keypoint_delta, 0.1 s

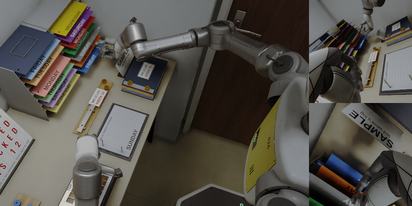R -173 988 979, -93 21 30, 20 98 -6, 0, tips 17 39 135, 18 62 136, 7 47 80, -11 43 72. L -135 968 460, -5 96 26, 20 27 -94, 0, tips 25 -66 95, 24 -60 109, 6 -43 69, -11 -41 63. Base. Camera 1128, 6 82 57, 100 -8 0

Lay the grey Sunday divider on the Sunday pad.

R500501502498497500500506499t500500500i500500500m500500500r500500500 L500500500500500499500499499t498504511i499509465m500500500r500500500 B500500500
